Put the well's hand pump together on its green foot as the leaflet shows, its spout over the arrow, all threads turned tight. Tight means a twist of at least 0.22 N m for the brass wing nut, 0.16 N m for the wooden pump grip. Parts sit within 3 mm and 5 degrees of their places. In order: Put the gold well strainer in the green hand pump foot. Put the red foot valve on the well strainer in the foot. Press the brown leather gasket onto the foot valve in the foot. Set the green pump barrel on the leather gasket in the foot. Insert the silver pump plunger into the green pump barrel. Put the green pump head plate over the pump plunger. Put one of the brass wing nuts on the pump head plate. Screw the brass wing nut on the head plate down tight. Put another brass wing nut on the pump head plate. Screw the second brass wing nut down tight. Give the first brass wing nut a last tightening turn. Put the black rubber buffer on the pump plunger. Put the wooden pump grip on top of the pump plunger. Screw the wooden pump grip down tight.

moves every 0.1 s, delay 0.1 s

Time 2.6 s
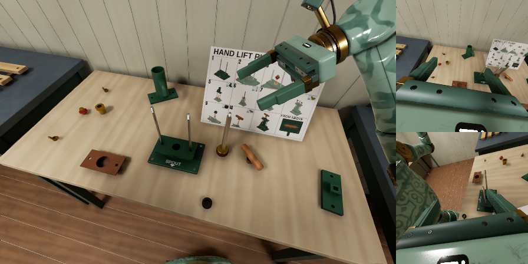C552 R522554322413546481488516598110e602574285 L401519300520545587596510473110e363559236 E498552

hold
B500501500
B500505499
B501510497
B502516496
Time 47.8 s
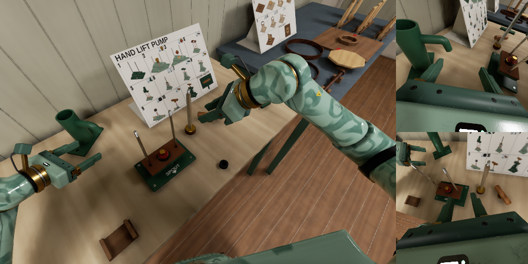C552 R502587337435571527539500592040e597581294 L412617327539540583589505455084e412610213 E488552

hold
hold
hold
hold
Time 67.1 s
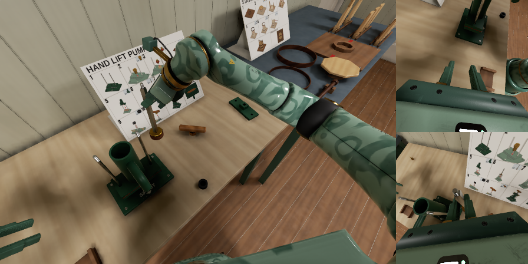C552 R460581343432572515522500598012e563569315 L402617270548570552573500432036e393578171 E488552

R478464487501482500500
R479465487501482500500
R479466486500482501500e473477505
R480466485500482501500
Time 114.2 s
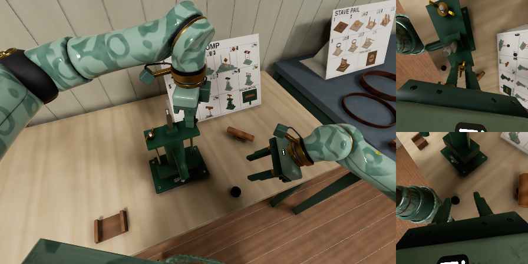C552 R536617310434574508513500599054e617579249 L493587328499600499516501599017e423545317 E509552

hold
hold
hold
L500500500501523500500
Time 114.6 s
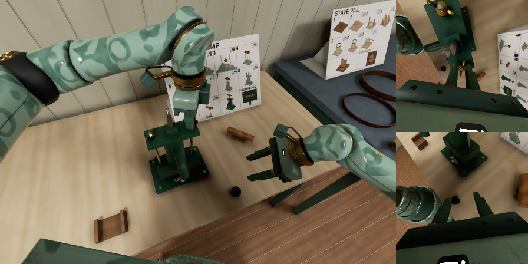C552 R536617310434574508513500599054e617579249 L493588328499600499516501599017e423546317 E509552

L500500500501546500500
L500500500501556500500
L500500500500556500500
L500500500500556500500
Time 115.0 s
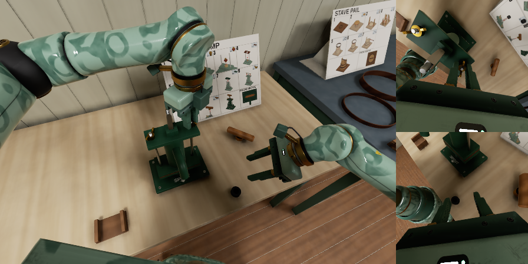C552 R536617310434574508513500599054e617579249 L493588328499600500579501562017e422540317 E509552

L501500500501556500500
L501500500501557500500
L501500500501557500500
L501500500500556500500
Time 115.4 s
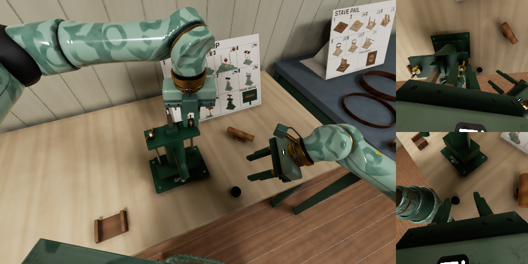C552 R536617310434574508513500599054e617579249 L493589328499600501600501494017e422535318 E509552

L501500500500552500510
L501500500500533499508
L501500500500513499500
L499499500500502500500
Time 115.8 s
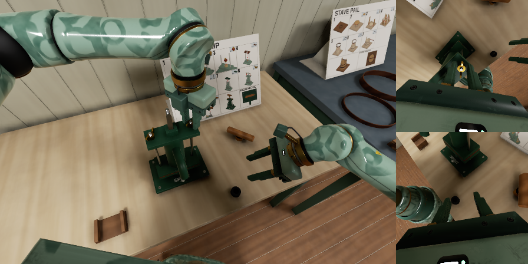C552 R536617310433574508513500599054e616579249 L493589328500600501579500438025e421531317 E509552

L499497500
L500486499
L500477498
L501481496
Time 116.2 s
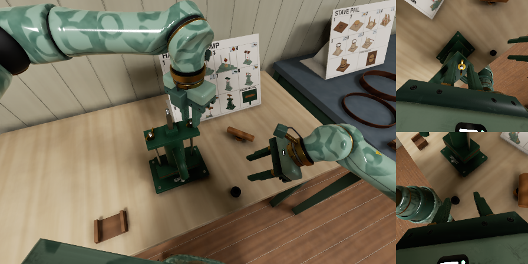C552 R536617310433574508513500599054e617579248 L493585328500600501578501438025e421529317 E509552

L502491493500500500475
L504499488
L506501485
L504501489
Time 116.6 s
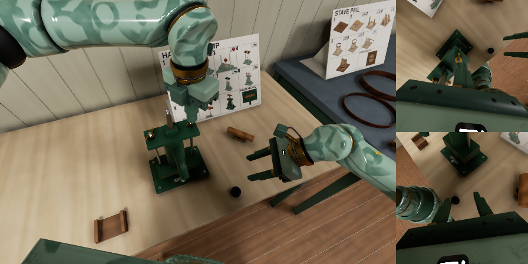C552 R536617310434574508513500599054e617579248 L494582324500600501578501438000e422527317 E509552

L501501496
L500507499e500509501
L500513500
L500510499
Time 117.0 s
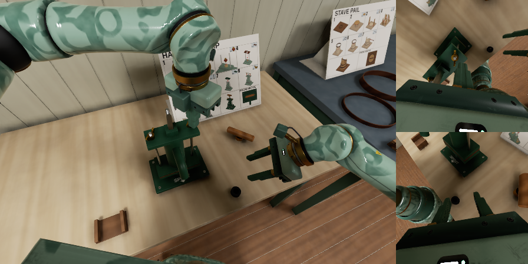C552 R536617310434574508513500599054e617579249 L495584322500600501578501438000e422528317 E509552

L500503499
hold
hold
L488500501500493500500
L478500503500486500500
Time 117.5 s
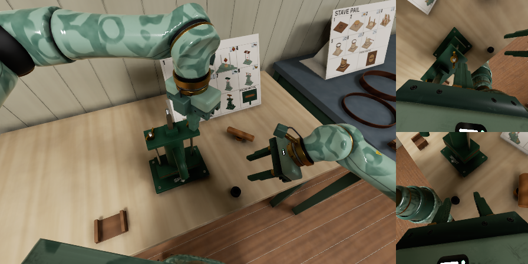C552 R536617310433574508513500599054e617579249 L494586322500600501579501439000e421531317 E509552

L478500512500483500500
L485500521500483500500
L499500526500483500500
L512500523500483501500
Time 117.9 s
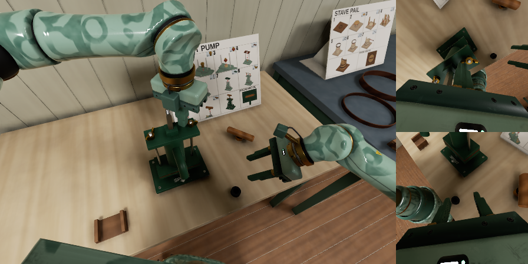C552 R536617311434574509513500599054e617579249 L487586328500600501591500459000e417532316 E509552

L523500513500483501500
L527500500501483500500
L522500487501483499500
L514500477501484500500
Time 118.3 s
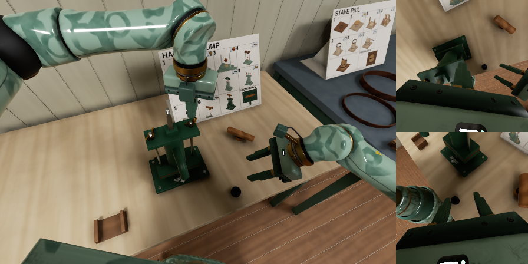C552 R536617310434574508513500599054e617579248 L495586333499600500598501481000e424532318 E509552

L500500473500484500500
L488499476500483500500
L477500486500483500500
L473500498500483500500
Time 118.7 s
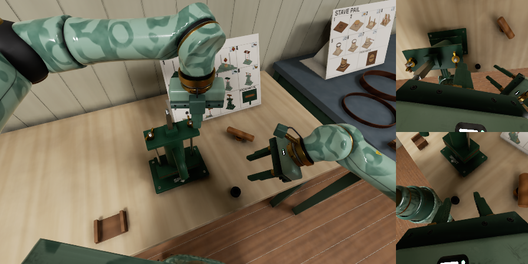C552 R536617310433574508513500599054e616579249 L496586323499600501600501505000e424535318 E509552

L477500512499483500500
L485500522499484500500
L499500526500484500500
L512500524500483500500
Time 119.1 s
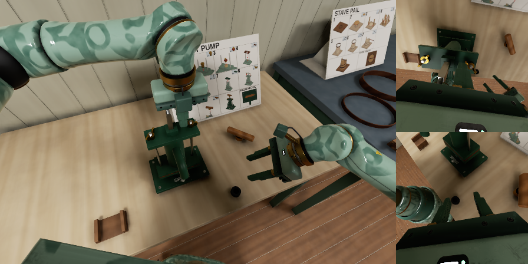C552 R536617311433574509513500599054e617579249 L487586327500600501596500530000e416536316 E509552

L523500512500483500500
L527500501500483500500
L523500487501483500500
L514499477501484500500
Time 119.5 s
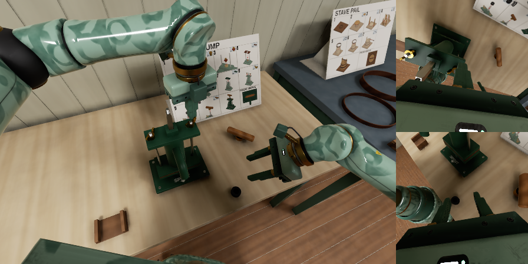C552 R536617310434574508513500599054e617579248 L496586332499600500583501555000e426538318 E509552

L501499473500484500500
L488500476500483500500
L477500486499483500500
L473500497499484500500
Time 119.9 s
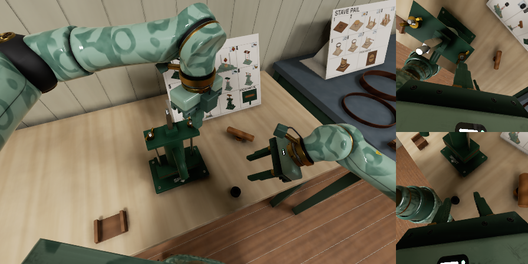C552 R536617310433574508513500599054e616579248 L495586323499600501567500574000e422540317 E509552

L477500511499484500500
L485500521500483500500
L499500526500483500500
L512500524500483501500
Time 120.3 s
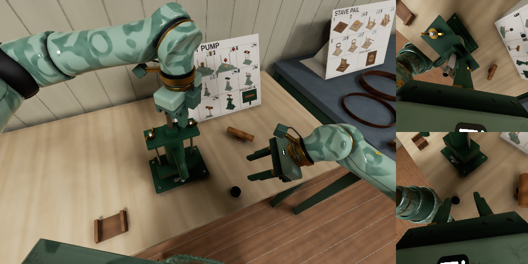C552 R536617310434574509513500599054e617579249 L487586328499600500547500588000e417541316 E509552

L522500514500483501500
L526500501500483500500
L522499487501484500500
L515499477501484500500
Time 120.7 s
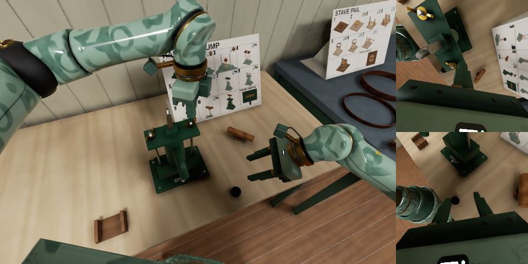C552 R536617310434574508513500599054e617579248 L496587332499600499523501597000e427543318 E509552

L501500474500483500500e499513498
L489500475500483499500
L478500485500483499500
L473500497499484500500
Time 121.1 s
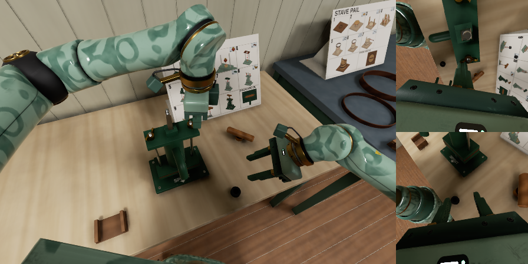C552 R536618311433574508513500599054e616579248 L496587324499600501502499600000e426547317 E509552

L476500511499484501500
L484501522499483501500
L499501525500483500500
L511500524500483500500
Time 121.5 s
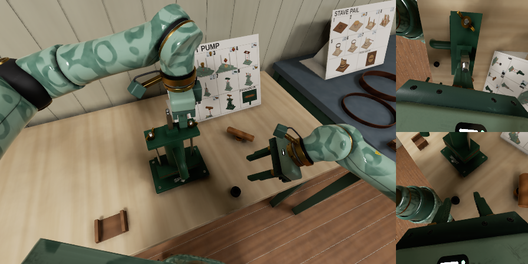C552 R536618311433574509513500599054e617579249 L487587327499600499478500597000e418548316 E509552

L521500513500483500500
L525498503501484500500
L518492498501491500500
L507486498501497500500
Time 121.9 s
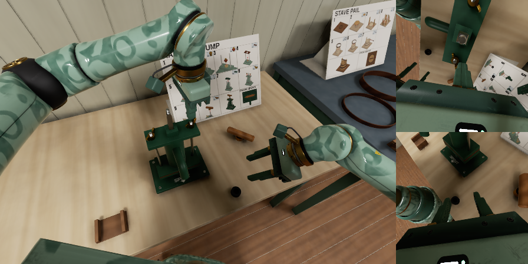C552 R536618311434574508513500599054e617579248 L495587333499600499453500588000e427548317 E509552

L501489498
hold
L500500500
hold
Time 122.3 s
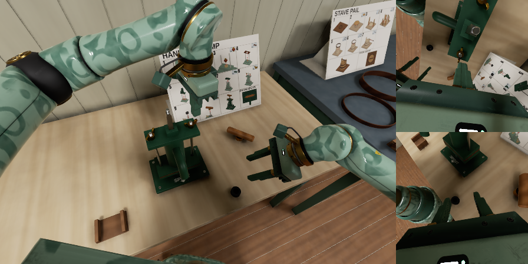C552 R536618311434574508513500599054e617579249 L496583332499600500452500588000e428546318 E509552

hold
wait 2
L499499499
hold
hold
